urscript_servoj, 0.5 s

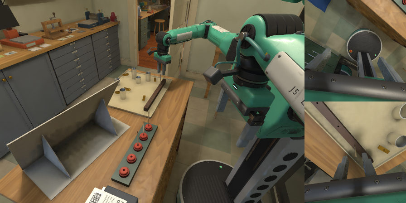R joints 94 90 -95 123 -90 89 -2, 415 -464 131, 0 1 -100, 58 -82 -1, 32. L joints 111 54 -72 136 124 -104 88, 332 207 330, 0 0 -100, 0 -100 0, 110. Torso joints 647. Base. Camera 556 487 614, -8 -80 -60, -100 7 3
servoj([1.6412, 1.5665, -1.6624, 2.1449, -1.5786, 1.5475, -0.0346]) # right
rq_move(181) # right
servoj([1.9301, 0.9480, -1.2619, 2.3784, 2.1643, -1.8117, 1.5374]) # left
rq_move(0) # left
set_torso([0.647])
set_base([0.000, 0.000, 0.0000])

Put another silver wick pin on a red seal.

servoj([1.5564, 1.5548, -1.7099, 2.1380, -1.6509, 1.4352, -0.0253]) # right
